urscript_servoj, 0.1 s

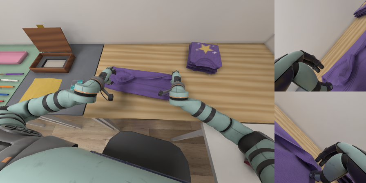R joints 41 32 -58 106 2 -85 103, 545 -76 27, 53 0 -85, 85 1 53, 23, tips 13 21 105, 18 57 105, 3 57 106. L joints 12 63 -29 144 20 -83 93, 425 245 97, 42 0 -91, -91 0 -42, 36, tips 13 -15 104, 17 -64 105, 3 -64 105. Torso joints 213. Base. Head 15 52. Camera 145 20 537, 45 16 -88, 25 -97 -4
servoj([0.7243, 0.5558, -1.0055, 1.8581, 0.0314, -1.4826, 1.7911]) # right
rq_move(183) # right
set_thumb([0.013, 0.021, 0.105]) # right
set_index([0.018, 0.057, 0.105]) # right
set_middle([0.003, 0.057, 0.106]) # right
servoj([0.2048, 1.1024, -0.5090, 2.5140, 0.3542, -1.4501, 1.6295]) # left
rq_move(140) # left
set_thumb([0.013, -0.015, 0.104]) # left
set_index([0.017, -0.064, 0.105]) # left
set_middle([0.003, -0.064, 0.105]) # left
set_torso([0.213])
set_base([0.000, 0.000, 0.0000])
set_head([0.2581, 0.9138])

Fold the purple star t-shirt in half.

servoj([0.7320, 0.5470, -0.9678, 1.8700, 0.1616, -1.5197, 1.7334]) # right
rq_move(184) # right
set_index([0.018, 0.057, 0.106]) # right
rq_move(141) # left
